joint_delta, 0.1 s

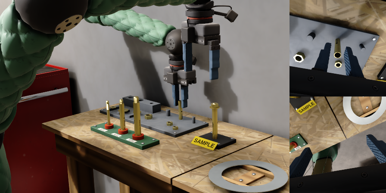R joints -12 127 27 111 127 -86 33, 621 -417 249, 0 0 -100, 0 -100 0, 110. L joints 118 19 -113 96 115 -75 83, 761 -62 58, 0 0 -100, 25 -97 0, 28. Torso joints 510. Camera -20 -1440 506, 41 87 -26, 90 -44 -5

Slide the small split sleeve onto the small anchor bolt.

R501500500500500500500500 L500500496502499505500500
